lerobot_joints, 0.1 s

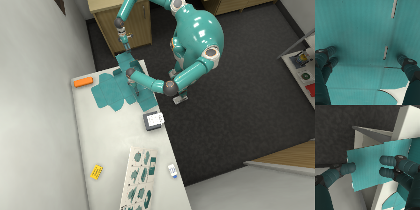R joints 82 76 -78 99 108 -62 -60, 483 -249 42, 3 34 -94, -10 94 34, 38, tips 0 -28 130, 12 27 130, -12 27 130. L joints 96 40 -87 78 91 -74 -28, 549 93 18, 6 0 -100, -7 100 -1, 113, tips 0 66 145, 12 -65 146, -12 -64 147. Torso joints 469. Base. Camera 552 620 1145, -10 -27 -96, -92 39 -1
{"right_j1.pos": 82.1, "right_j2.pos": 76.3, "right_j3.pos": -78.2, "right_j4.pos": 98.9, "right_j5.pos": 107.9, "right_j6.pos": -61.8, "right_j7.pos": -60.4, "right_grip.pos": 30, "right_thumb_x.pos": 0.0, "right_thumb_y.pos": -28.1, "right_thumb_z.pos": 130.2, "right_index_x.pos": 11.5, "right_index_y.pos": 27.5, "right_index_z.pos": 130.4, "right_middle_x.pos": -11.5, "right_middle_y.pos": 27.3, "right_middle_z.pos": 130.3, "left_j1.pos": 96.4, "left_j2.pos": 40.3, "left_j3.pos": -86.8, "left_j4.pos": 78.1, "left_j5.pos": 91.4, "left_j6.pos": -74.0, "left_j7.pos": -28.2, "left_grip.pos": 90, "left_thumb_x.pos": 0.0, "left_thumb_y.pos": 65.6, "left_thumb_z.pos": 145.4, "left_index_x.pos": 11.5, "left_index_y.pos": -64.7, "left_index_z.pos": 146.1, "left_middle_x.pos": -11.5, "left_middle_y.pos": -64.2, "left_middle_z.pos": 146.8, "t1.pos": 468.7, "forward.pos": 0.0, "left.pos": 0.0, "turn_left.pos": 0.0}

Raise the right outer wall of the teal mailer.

{"right_j1.pos": 79.6, "right_j2.pos": 69.7, "right_j3.pos": -74.9, "right_j4.pos": 80.9, "right_j5.pos": 117.5, "right_j6.pos": -67.4, "right_j7.pos": -74.8, "right_grip.pos": 37, "right_thumb_x.pos": 0.0, "right_thumb_y.pos": -31.9, "right_thumb_z.pos": 129.3, "right_index_x.pos": 11.5, "right_index_y.pos": 30.7, "right_index_z.pos": 130.6, "right_middle_x.pos": -11.5, "right_middle_y.pos": 31.3, "right_middle_z.pos": 130.3, "left_j1.pos": 95.6, "left_j2.pos": 39.9, "left_j3.pos": -87.6, "left_j4.pos": 77.8, "left_j5.pos": 90.5, "left_j6.pos": -73.1, "left_j7.pos": -28.2, "left_grip.pos": 78, "left_thumb_x.pos": 0.0, "left_thumb_y.pos": 61.5, "left_thumb_z.pos": 146.5, "left_index_x.pos": 11.5, "left_index_y.pos": -61.6, "left_index_z.pos": 147.5, "left_middle_x.pos": -11.5, "left_middle_y.pos": -64.1, "left_middle_z.pos": 146.9, "t1.pos": 467.6, "forward.pos": -0.1, "left.pos": 0.0, "turn_left.pos": 0.0}
